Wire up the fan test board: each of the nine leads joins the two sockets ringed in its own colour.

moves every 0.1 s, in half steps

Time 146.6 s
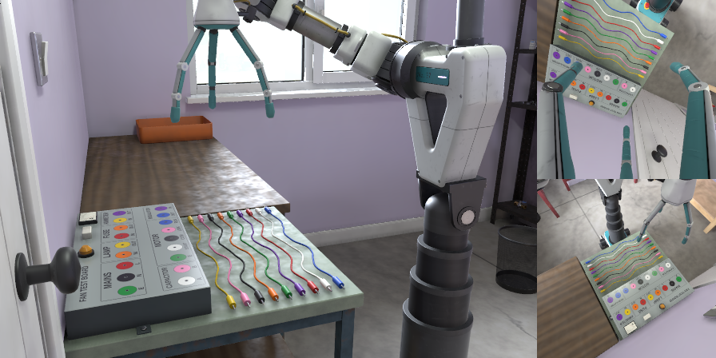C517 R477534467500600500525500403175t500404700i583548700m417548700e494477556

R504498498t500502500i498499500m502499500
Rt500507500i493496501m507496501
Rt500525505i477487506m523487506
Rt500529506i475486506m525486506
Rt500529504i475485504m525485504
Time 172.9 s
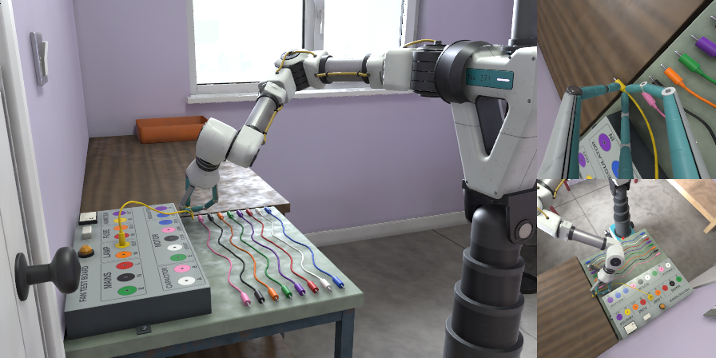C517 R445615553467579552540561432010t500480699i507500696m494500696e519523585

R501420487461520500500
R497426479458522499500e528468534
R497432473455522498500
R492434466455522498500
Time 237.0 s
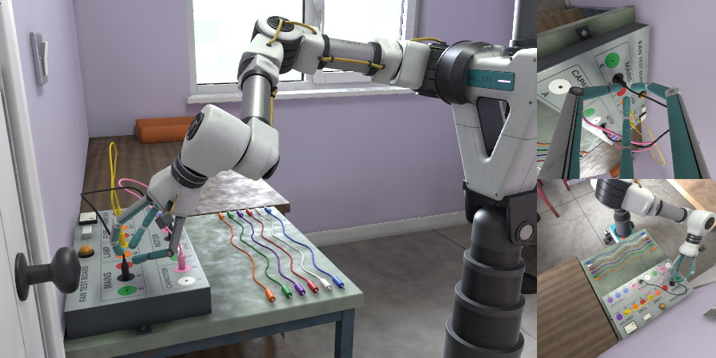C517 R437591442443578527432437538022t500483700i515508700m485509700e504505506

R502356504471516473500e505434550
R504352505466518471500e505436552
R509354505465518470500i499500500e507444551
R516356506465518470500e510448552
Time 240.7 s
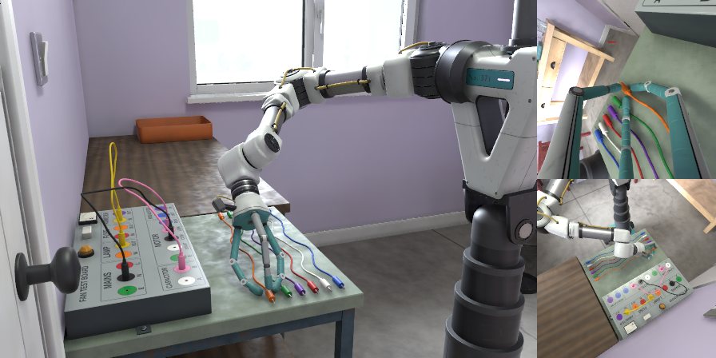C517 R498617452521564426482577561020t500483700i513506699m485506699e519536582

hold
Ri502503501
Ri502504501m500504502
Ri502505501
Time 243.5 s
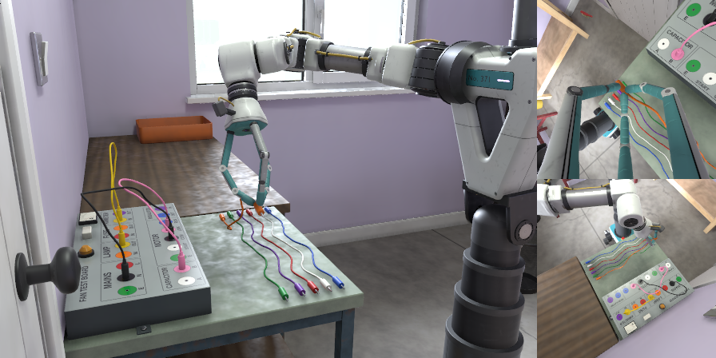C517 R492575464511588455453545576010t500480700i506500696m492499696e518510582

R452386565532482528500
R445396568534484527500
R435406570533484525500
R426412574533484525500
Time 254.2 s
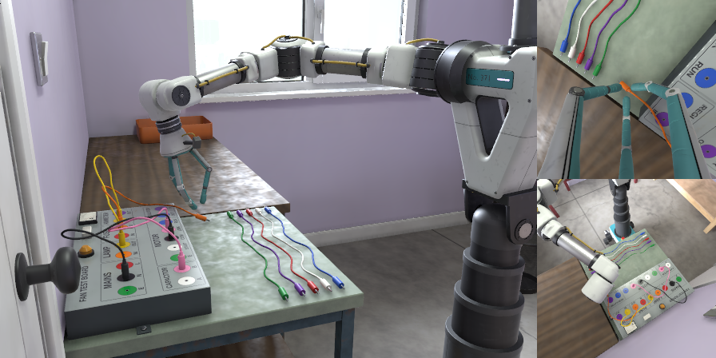C517 R451606542524597510411526463021t500483700i515508700m485508700e514514576

R499534507
R501530502
R502526499
R502518499
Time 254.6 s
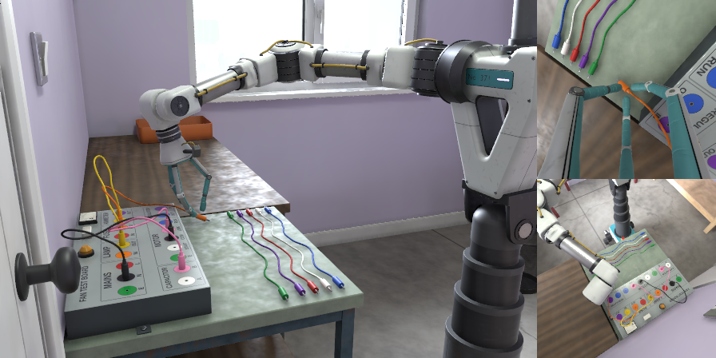C517 R450612543524596510411526463021t500483700i515508700m485508700e513517576

R502514499
hold
hold
R504498498
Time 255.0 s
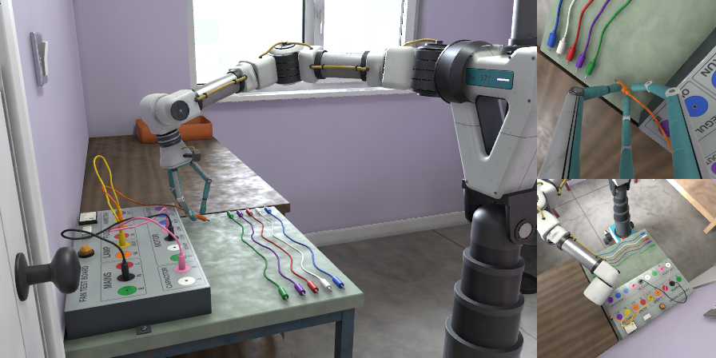C517 R450614543524597510411526463021t500483700i515508700m485508700e513518575

hold
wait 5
Ri478487491m522487491
hold
Ri482489491m519489491
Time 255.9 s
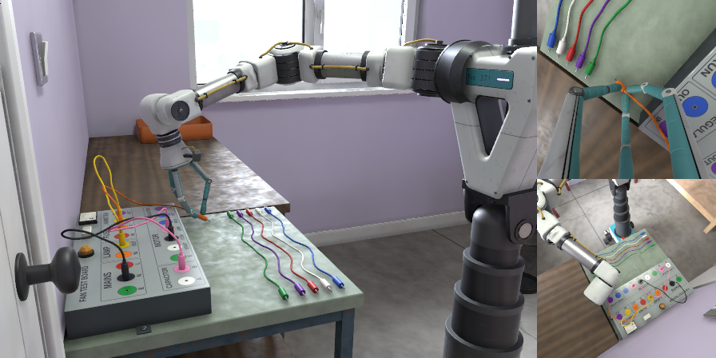C517 R450614543524597510411526463009t500482700i507501697m493501697e513518575

Ri477491489m523491489
Ri476493489m523493489
Rt500504499i477494490
hold
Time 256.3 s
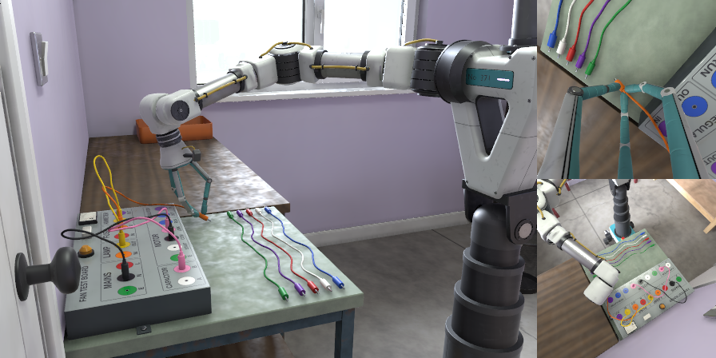C517 R450614543524596510411526463010t500480700i507499696m493499696e513518575

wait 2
Rt500496500
Rt500494500
Rt500493500m523495490
Ri477496490m524496490
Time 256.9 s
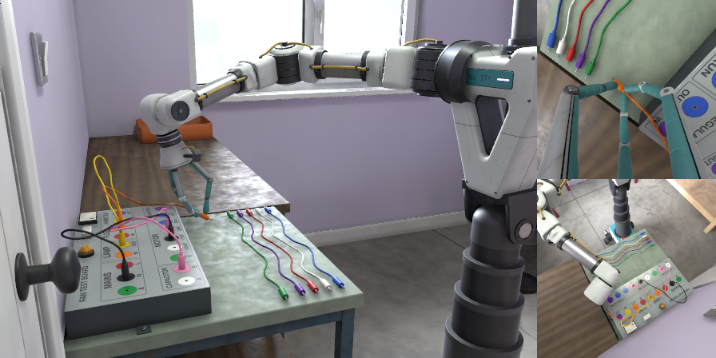C517 R450614543524596510411526463014t500474700i506498696m493498696e513518575

Rt500501500
Rt500504500
hold
hold
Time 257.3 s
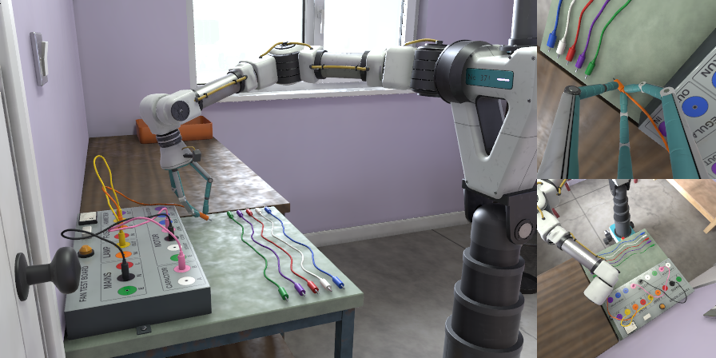C517 R450614543524597510411526463013t500476700i506498696m493498696e513518575

hold
R504454498503508507500
R505410498506514513500e518460527
R507372497507524521500e529446542
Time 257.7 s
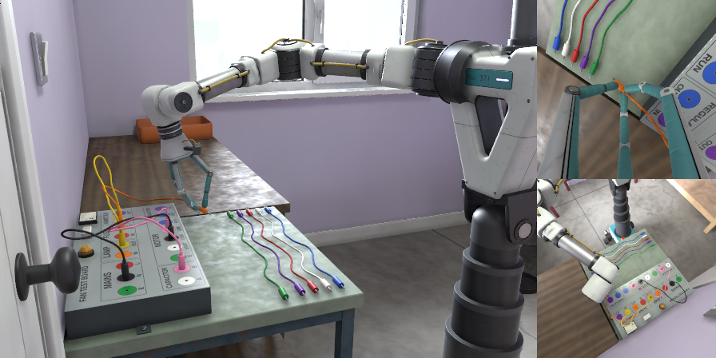C517 R450607543521597510408523468013t500476700i506498696m493498696e514515577

R509358496509530525500e535444544
R508356494508534527500e536450541
R506356489508534529500e532454534
R504356483508534529500e525456522
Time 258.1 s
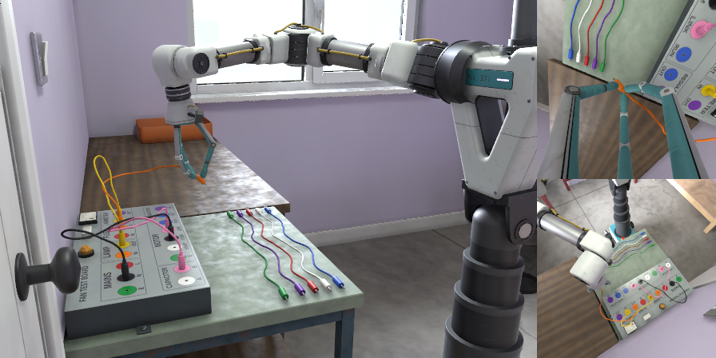C517 R450584542508599512401509486013t500476700i506498696m493498696e520506585

R502358475511534530500e517454508
R497362464510534528500e508452494
R494368450510536528500e497452477
R485378432508536529500e484452459
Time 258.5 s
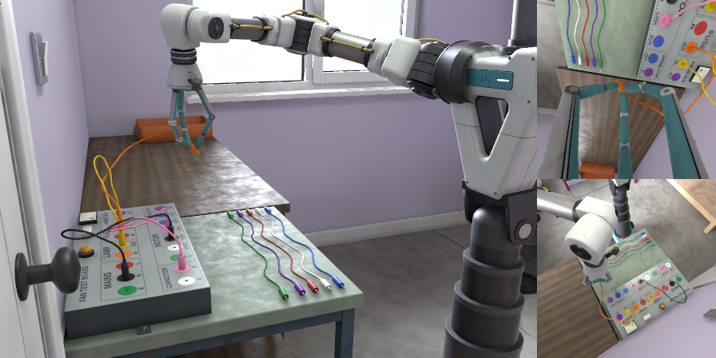C517 R448563537494598517400494505013t500476700i506498696m493498696e522499585

R480390415509536531500e477448442
R473406398509534531500
R468422387511534530500
R466440377511534530500
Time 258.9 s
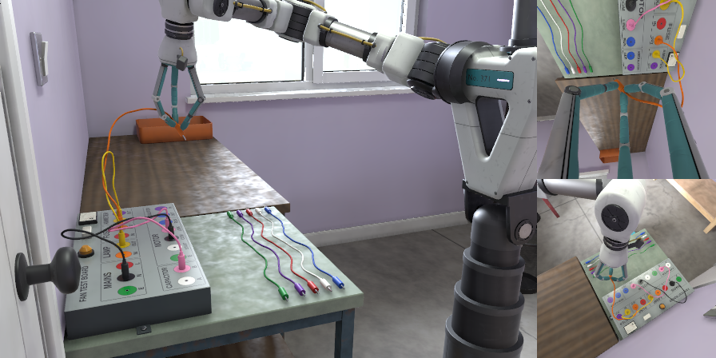C517 R443549524484596524405479521013t500476700i506498696m493498696e518490574

R464456369509534531500
R463468366509534531500e461470371
R462480364509534531500
R459490363509534531500
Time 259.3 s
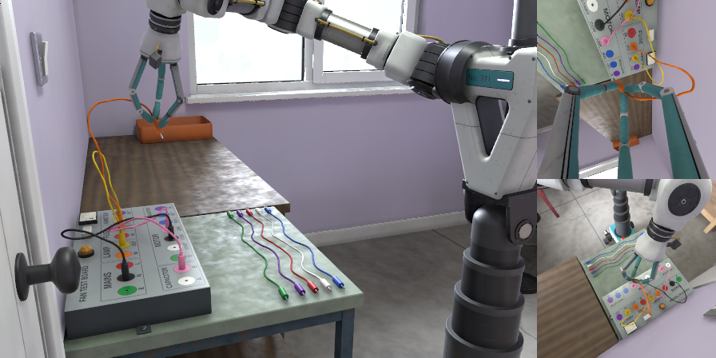C517 R435543502473590534417460538013t500476700i506498696m493498696e511485553

R459502363509534531500
R460516365507534532500
R463534370507534532500e481532333
R466560384509534531500e491546340
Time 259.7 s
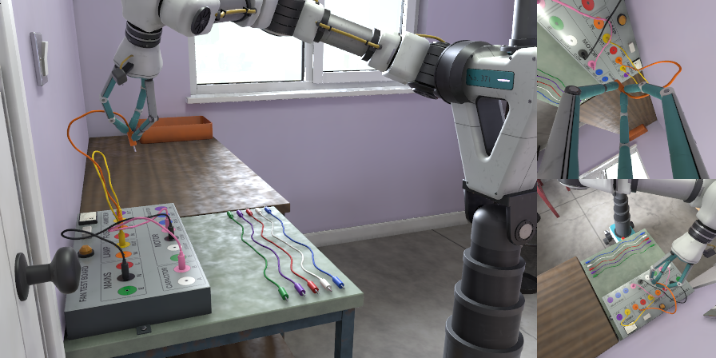C517 R428546481467583544433446551013t500476700i506498696m493498696e506486527

R473584403510534533500
R482610429510534533500
R489624455509532531500
R497618477506522524500
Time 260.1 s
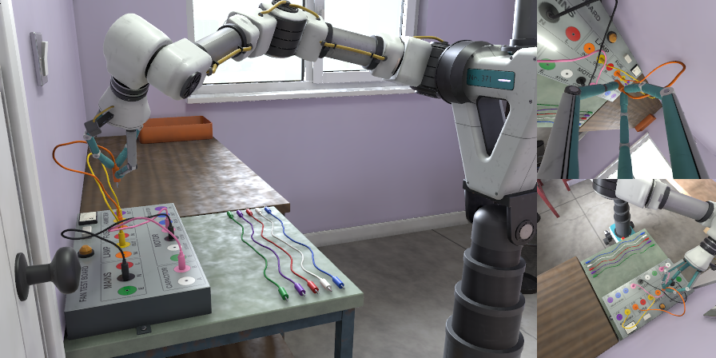C517 R424563471463575556453434558013t500476700i506498696m493498696e505497506

R500604491e492566466
R503594497501506506500e496554482
R504592500
R504592498
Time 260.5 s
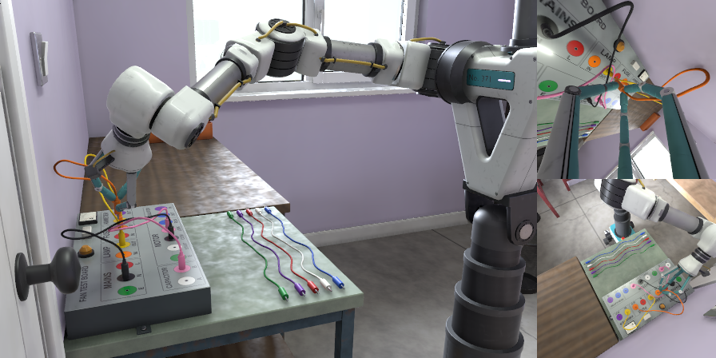C517 R423577470462572558458431559013t500476700i506498696m493498696e504507502

R504588500
R504564500
R504536500
hold
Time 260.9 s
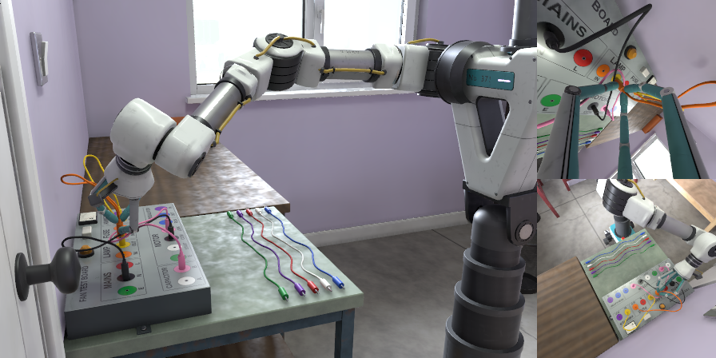C517 R424589471463572558458431559013t500476700i506498696m493498696e504514502

hold
R502498499
hold
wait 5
R502500499494500496500
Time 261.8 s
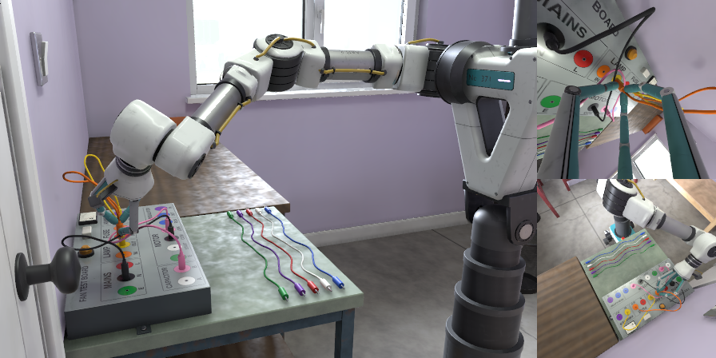C517 R423589471463573558458431560013t500476700i506498696m493498696e504514501

R501506502488500492500
R499514503
R501522502
R507520495
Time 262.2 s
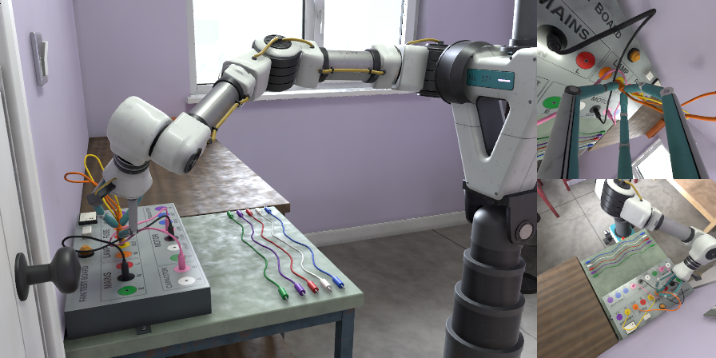C517 R423592471465577554456436563013t500476700i506498696m493498696e503515503

R510514489e503508488
R513506485
R513500485
R510500489
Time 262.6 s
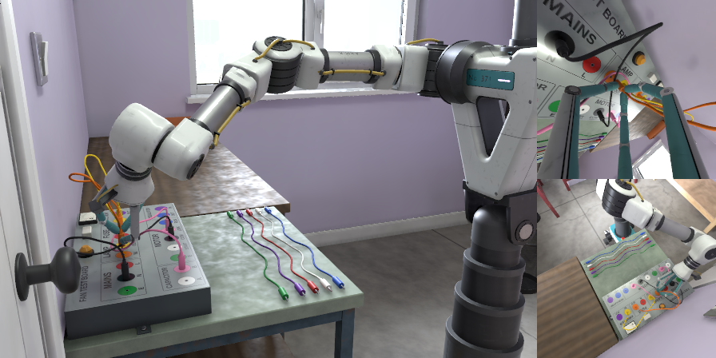C517 R424594469465577554456436563012t500476700i506498696m493498696e504515502

hold
R505504498
R504506498
R504510498
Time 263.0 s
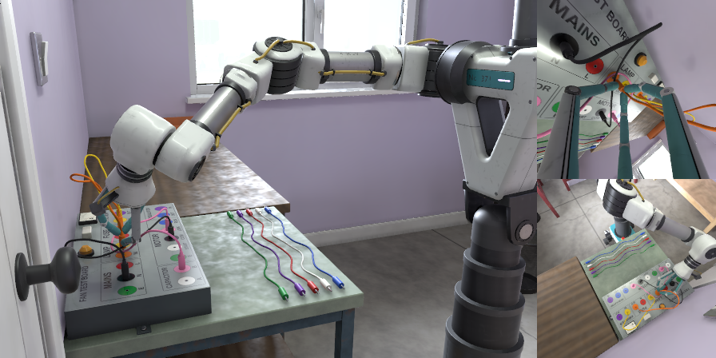C517 R425594468465577554456436563012t500476700i506498696m493498696e504516502

R504512498
R505514498
R505516498
R505518498
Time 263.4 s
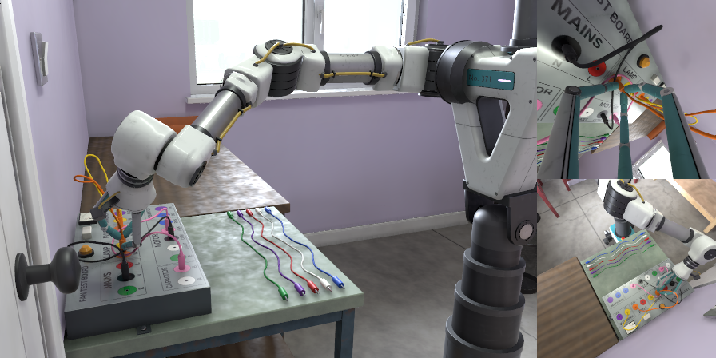C517 R425597468465577554456436563012t500477700i506498696m493498696e504517501

R505520496
R507522495
R508526494499498498500
R510528493
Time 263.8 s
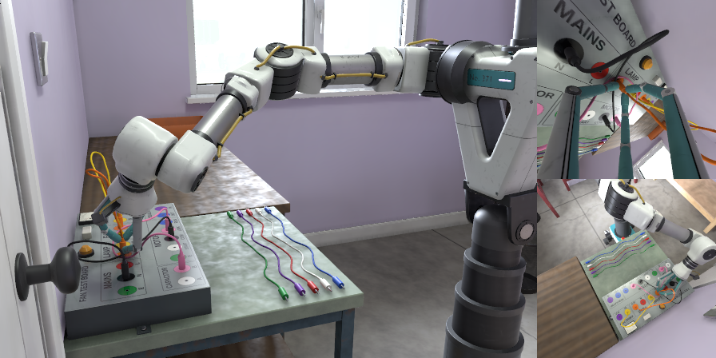C517 R425599468465577554457436563011t500477700i507501696m494501696e504519500

R510530493
R510532493
R510534493499500498500t500501500
R511534495
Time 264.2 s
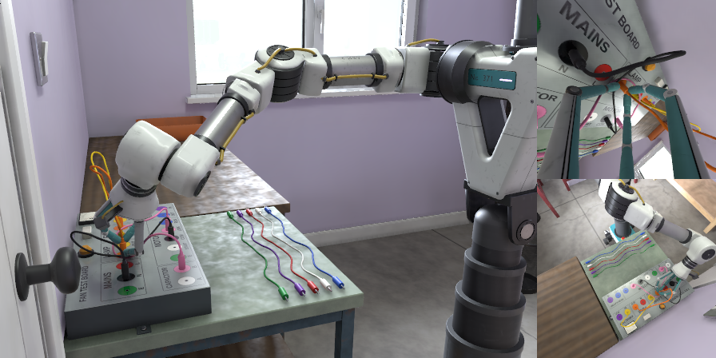C517 R426600467464576554457436563013t500479700i507507697m495506696e504520500

R509530496
Rt500498501
hold
hold
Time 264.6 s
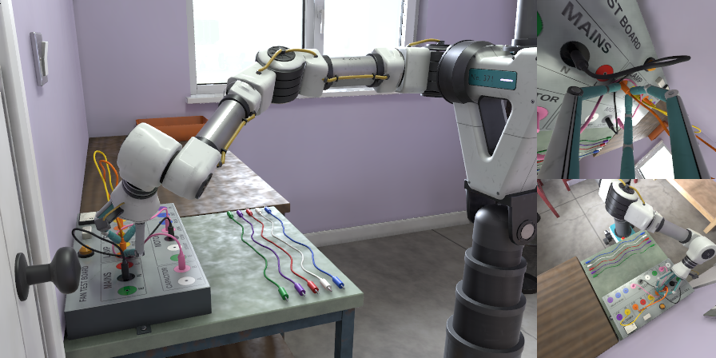C517 R426600467464576554457435563014t500481700i507509697m495508696e504520500

hold
hold
hold
hold
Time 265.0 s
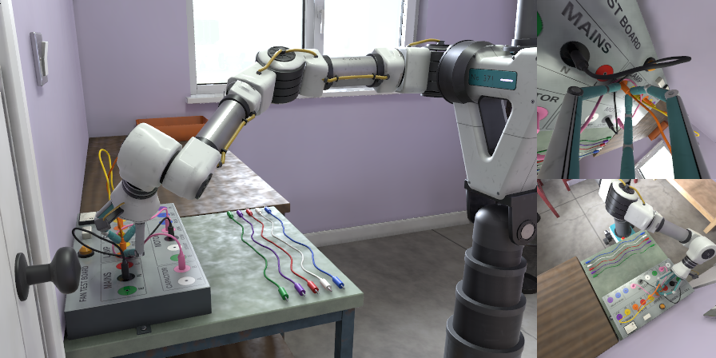C517 R426600467464576554457435563014t500481700i507509697m495508696e504520500

hold
hold
hold
R505512498t500503500i490491497m508492498
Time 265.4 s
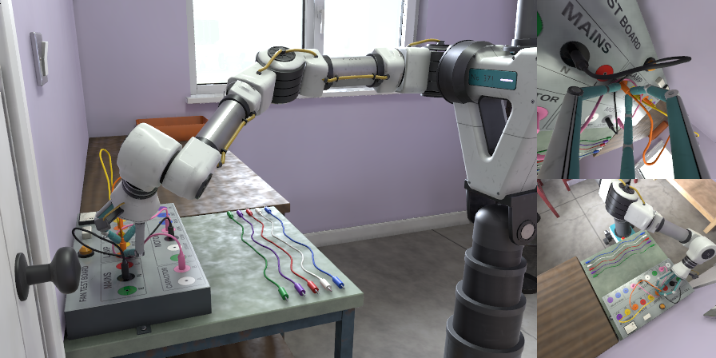C517 R426600467464576554457435563014t500481700i507509697m495508696e504521500

R504498498i509499503m488501504
R502494499i510499503m486501504e500490504
R503490501t500501500i511498503m486500504e499488503
R505478498i505499501m496500501
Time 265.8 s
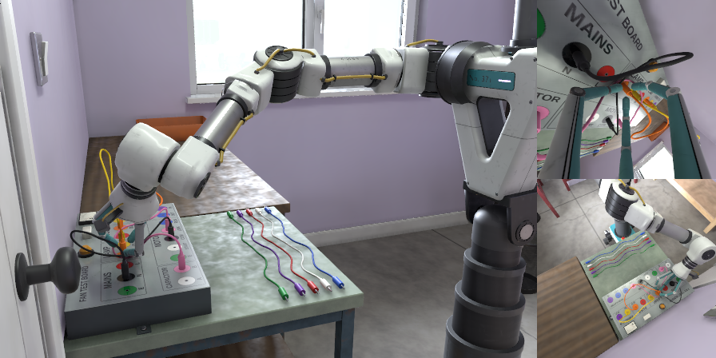C517 R426601467465577553456436563024t500485700i517508700m482509700e504519500

R509466492t500499500i499500500m503500500
R509436492491502495500i496500499m504500499
R505404498481504491500t500499500m503500499
R503376503470506487500e494428557
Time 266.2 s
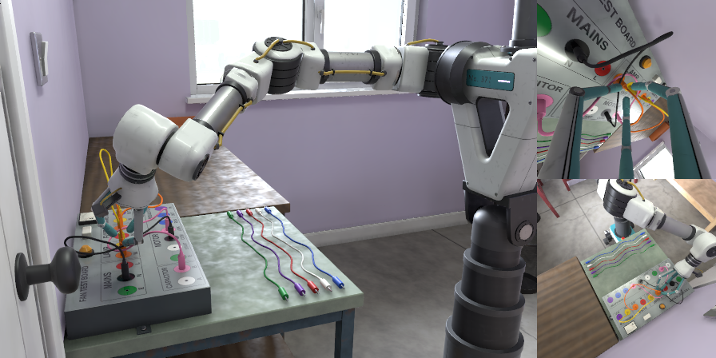C517 R427593465467580551455439566022t500484700i515508700m485509700e504514503

R503368507462506484500e496422565
R505364507459508481500e500426559
R509366505456508480500
R517368504455508478500
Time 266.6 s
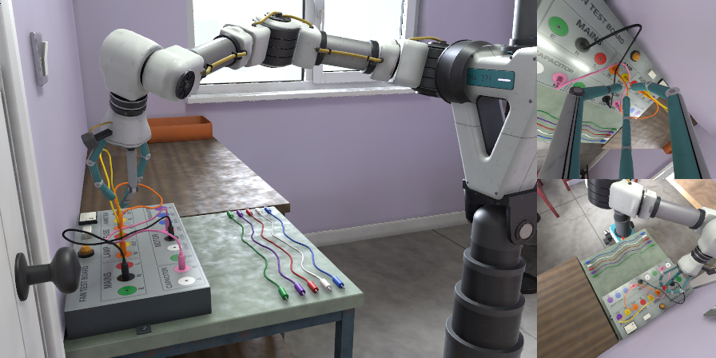C517 R428573465476591533453459578021t500484700i515508700m485508700e503501514

R526372504455508478500
R538376503456508480500e507454567
R555384500456508480500e508458573
R574398498456510480500e512460587
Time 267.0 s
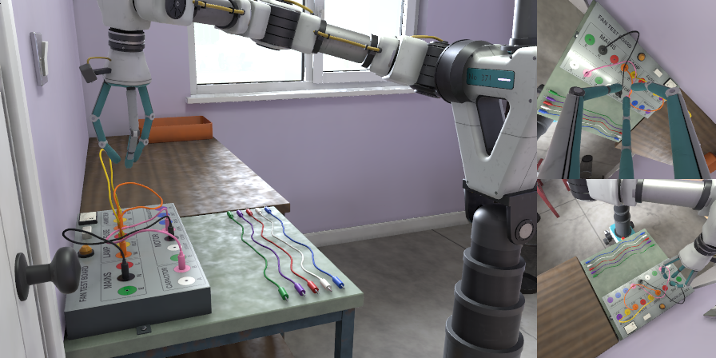C517 R432556465487598514453482587021t500484700i515508700m485508700e504493525

R590412496455510478500e512474597
R604432494455508478500
R614450491455508478500
R619466492455508478500
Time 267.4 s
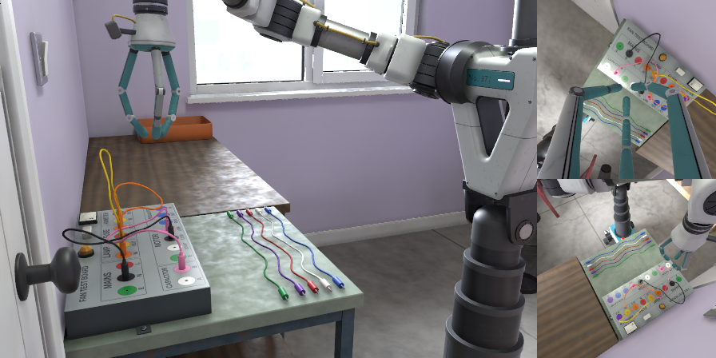C517 R449542462499599486458512590021t500484700i515508700m485508700e506490542

R622482490455508478500
R625496491455508478500e525538622
R627508490455508478500
R624522489455508478500
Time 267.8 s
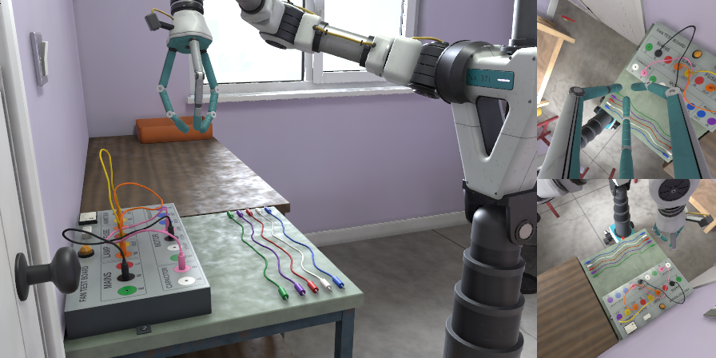C517 R469540459508592463464538586021t500484700i515508700m485508700e510495562

R622536490455508478500
R615552489455508478500
R610566491455508478500
R595584493455508478500
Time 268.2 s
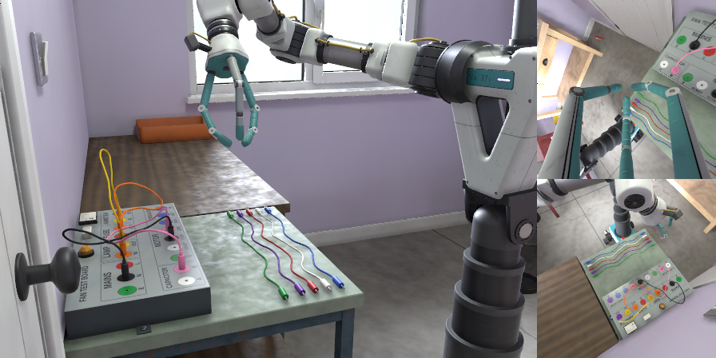C517 R485545456515581444472558577021t500484700i515508700m485508700e517506579

R583600494458508479500e553580586
R566614495469506485500e543568562
R552624495e528556538
R539630494e515548520
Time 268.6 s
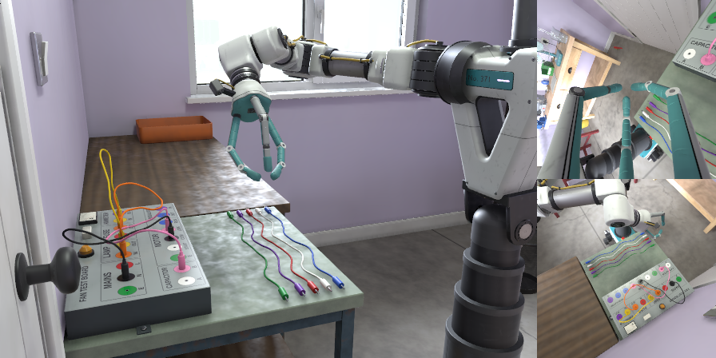C517 R498560455519566427482575564021t500484700i515508700m485508700e523517590

R530636493e506546508
R520640496e502550499
R514642496e498550495
R510640498e496550491
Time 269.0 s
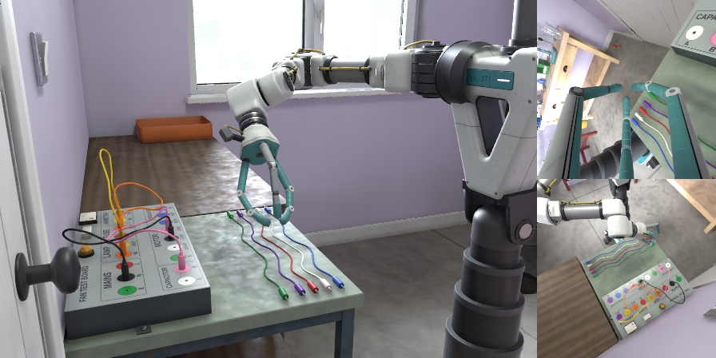C517 R502585454520565426483576562021t500484700i515508700m485508700e524524590

R506638499e494550487
R504622500e494544487
R504600500
R504564498
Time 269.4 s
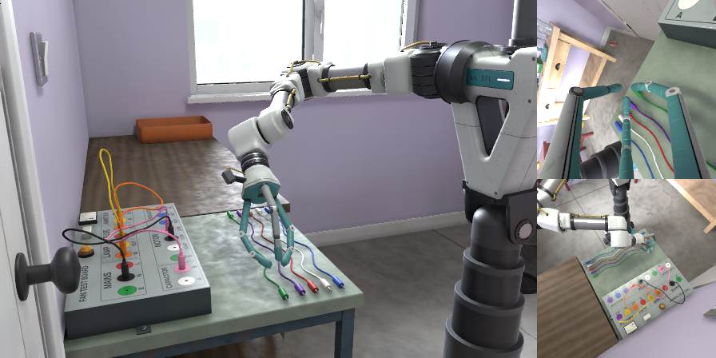C517 R503605454520564426483576562021t500484700i515508700m485508700e522531588

R504534498
hold
R502504499
R502500499
